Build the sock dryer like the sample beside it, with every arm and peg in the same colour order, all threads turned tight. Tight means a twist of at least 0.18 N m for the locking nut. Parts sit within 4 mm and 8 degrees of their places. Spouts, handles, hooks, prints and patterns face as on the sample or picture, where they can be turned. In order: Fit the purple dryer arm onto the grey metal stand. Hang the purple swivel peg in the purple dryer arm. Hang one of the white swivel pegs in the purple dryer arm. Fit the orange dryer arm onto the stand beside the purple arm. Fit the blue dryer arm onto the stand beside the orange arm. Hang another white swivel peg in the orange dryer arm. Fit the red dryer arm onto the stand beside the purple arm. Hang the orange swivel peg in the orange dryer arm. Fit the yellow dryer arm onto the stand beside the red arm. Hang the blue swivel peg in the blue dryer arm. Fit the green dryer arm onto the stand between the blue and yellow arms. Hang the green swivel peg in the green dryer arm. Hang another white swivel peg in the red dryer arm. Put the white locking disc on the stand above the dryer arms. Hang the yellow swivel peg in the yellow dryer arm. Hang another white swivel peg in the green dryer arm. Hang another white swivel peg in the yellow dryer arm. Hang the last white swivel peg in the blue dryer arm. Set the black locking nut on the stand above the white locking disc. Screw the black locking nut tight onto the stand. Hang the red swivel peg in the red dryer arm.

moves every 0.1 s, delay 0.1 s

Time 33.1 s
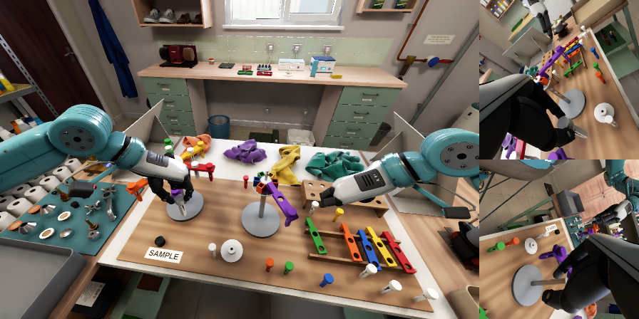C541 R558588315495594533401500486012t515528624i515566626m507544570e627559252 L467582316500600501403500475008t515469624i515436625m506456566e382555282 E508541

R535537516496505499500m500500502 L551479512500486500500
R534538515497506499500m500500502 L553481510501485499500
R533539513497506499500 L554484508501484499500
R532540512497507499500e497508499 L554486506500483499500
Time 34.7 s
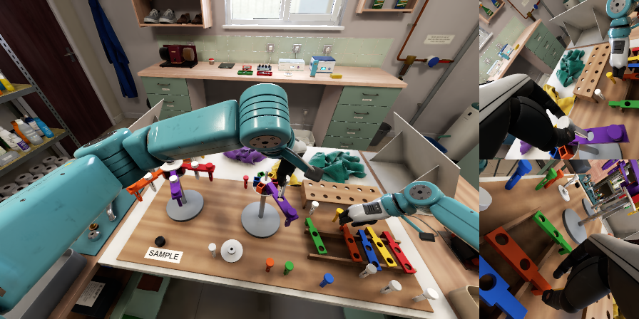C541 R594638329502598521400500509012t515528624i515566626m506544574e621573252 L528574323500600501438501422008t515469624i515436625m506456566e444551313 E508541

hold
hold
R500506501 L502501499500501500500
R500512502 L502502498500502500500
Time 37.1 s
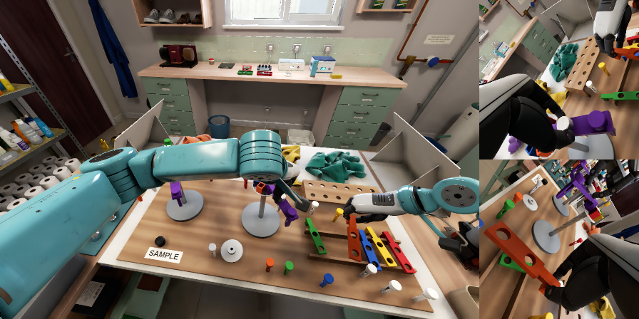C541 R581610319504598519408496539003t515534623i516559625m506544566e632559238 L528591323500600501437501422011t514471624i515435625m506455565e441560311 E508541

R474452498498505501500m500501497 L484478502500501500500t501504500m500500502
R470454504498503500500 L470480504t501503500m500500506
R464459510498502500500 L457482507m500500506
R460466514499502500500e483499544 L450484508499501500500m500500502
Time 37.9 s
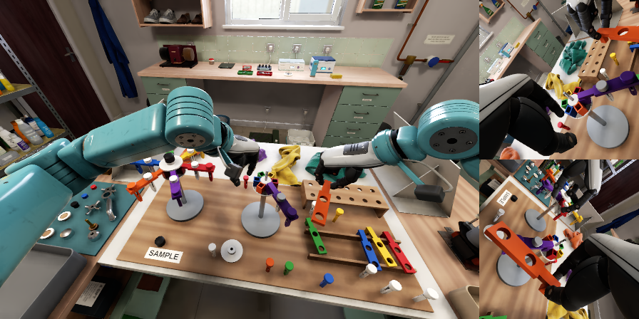C541 R551578323506599515413498550003t515534623i516559625m506545562e621556263 L500576327501600502434502425017t514476624i515430625m507456572e415554307 E508541

R448499519500506501500 L448485505499507501500
R448504519500506501500 L448486505499509500500
R452512517500506500500 L447486504499512500500
R457518515500505500500 L447486503500515501500
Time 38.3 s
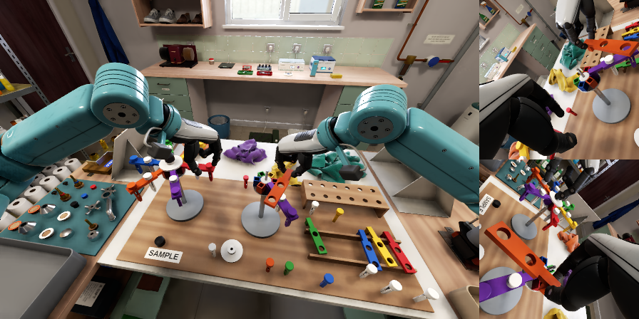C541 R529577331507599513418498557003t515534623i516559625m506545562e605556280 L478570329500600501427501432017t514476624i515430625m507456574e394550296 E508541

R471522510501504501500 L448487503500516501500
R486522505501502501500 L451488503499516500500
R496515502 L460491503499513500500
L471494502500510501500
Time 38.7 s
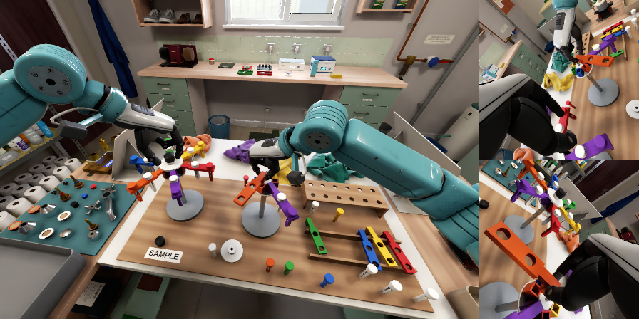C541 R516585336507599513421498562003t515534623i516559625m506545562e594560286 L456564330501600500414501450017t514476624i515430625m507456574e381547283 E508541

L485497501500506501500
L495499500
hold
hold
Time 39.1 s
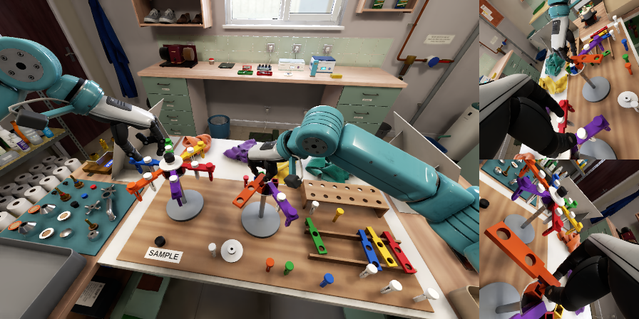C541 R516587336507599513421497561003t515534623i516559625m506545562e594561286 L447562331500600500409500458017t514476624i515430625m507456574e378546279 E508541

hold
R501500499499501502500
R501501499498501504500
hold
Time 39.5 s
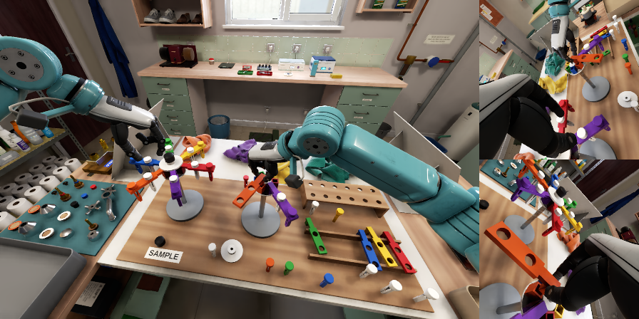C541 R516587336505599513422496562003t515534623i516559625m506545562e594561285 L447562331500600500409500458017t514476624i515430625m507456574e378546279 E508541

R501501500
R500503500
R500504500
R500505500
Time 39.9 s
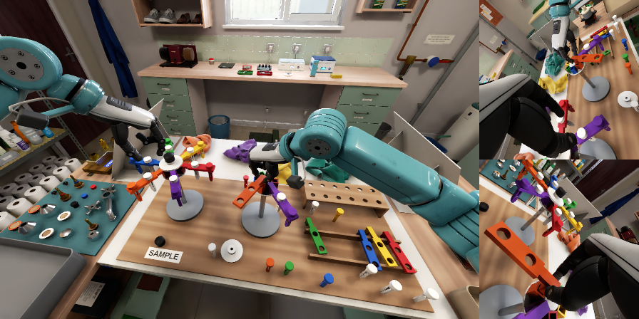C541 R516588336504599512422496562003t515534623i516559625m506545562e595562285 L448562331500600500409500458017t514476624i515430625m507456574e378546279 E508541

R500506500
R500506500
R500506500
R500507500
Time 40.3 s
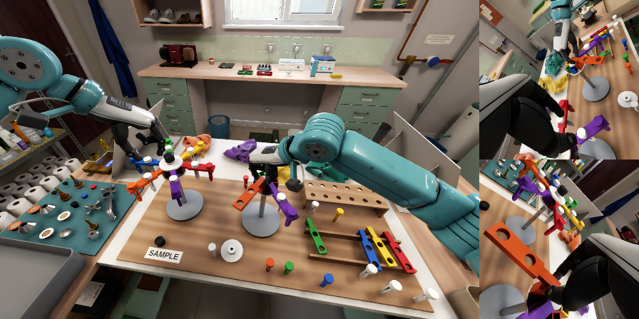C541 R516590336504599512422495562003t515534623i516559625m506545562e595564284 L448562331500600500409500458017t514476624i515430625m507456574e378546279 E508541

R500507500
R501507500t503518494i503481492
R501507500
R500507500
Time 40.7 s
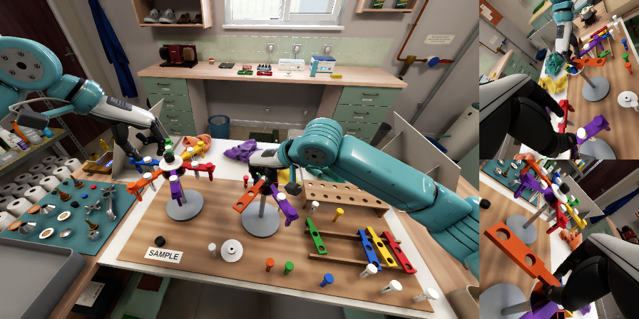C541 R516592336504599512422495562003t515534623i516559625m506545562e595565284 L448562331500600500409500458017t514476624i515430625m507456574e378546279 E508541

R500507500
R500507500e501500499
R500506500
hold
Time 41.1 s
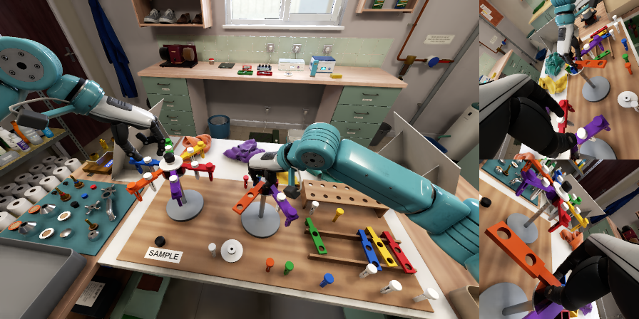C541 R516594336504599512422495562003t515534623i516559625m506545562e595566283 L448562331500600500409500458017t514476624i515430625m507456574e378546279 E508541

R501505500
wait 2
R500502500t503514495i503485494
R500500500t502510497i502489496
Rt501503499i501496499
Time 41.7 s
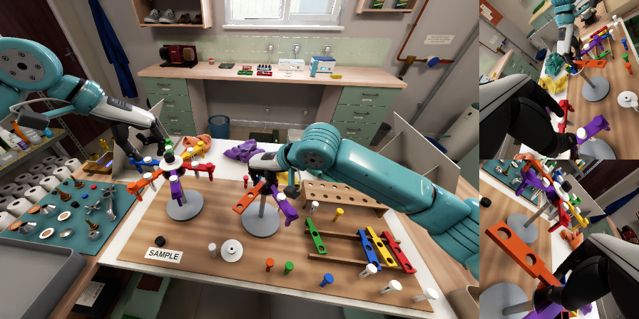C541 R516594336504599512422495562003t516534623i516559625m506545562e595565283 L448562331500600500409500458017t514476624i515430625m507456574e378546279 E508541

Rt500499500i499500500
Rt500499500i500501500 L500500500
Rt500498500i500501500
Ri500501500
R500499500t500498500i500502500
R500492499t500494501i500508500m500499504
R500483499t500494501i500508500
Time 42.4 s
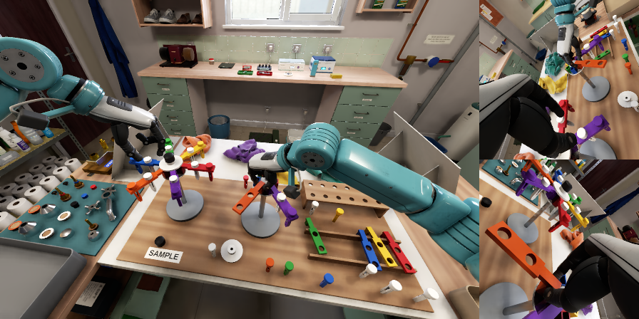C541 R516594336504599512422496562008t515531623i516562625m506545562e595565283 L447562331500600500409500458017t514476624i515430625m507456574e378546279 E508541

R500474498m500499508
R502470495499499500500t500497500m500499507
R510472485497495501500m500500506
R519477475495491501500m500500502
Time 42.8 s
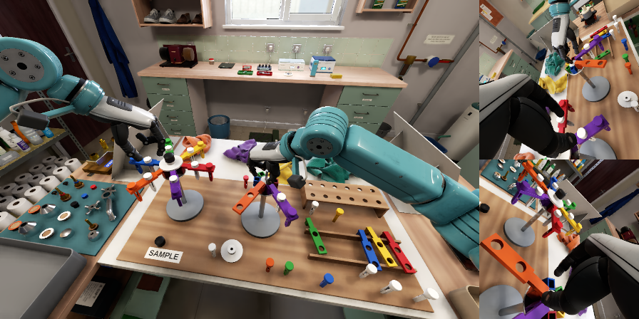C541 R516585335504599511421496562016t515525624i516570625m506543571e596561285 L447562331500600500409500458017t514476624i515430625m507456574e378546279 E508541

R525487467495488501500m500500502
R527497464495486501500
R526507466495485501500
R523513471496486501500
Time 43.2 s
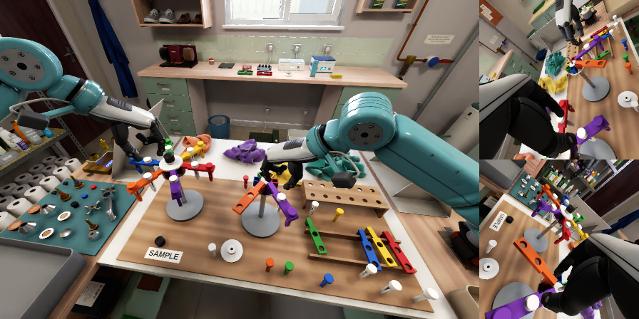C541 R525579322501600505412498548017t515524624i516570625m507543574e606559279 L447562331500600500409500458017t514476624i515430625m507456574e378546279 E508541

R516517480497490501500
R509516488498494501500
R504510495
hold
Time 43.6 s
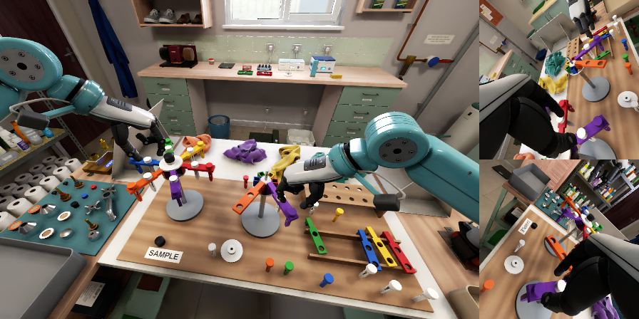C541 R532584312498600502406498534017t515524624i516570625m507543574e613562270 L447562331500600500409500458017t514476624i515430625m507456574e378546279 E508541

hold
hold
R500507500 L507508495500501500500
R500514499501500499500 L515517490500502500500
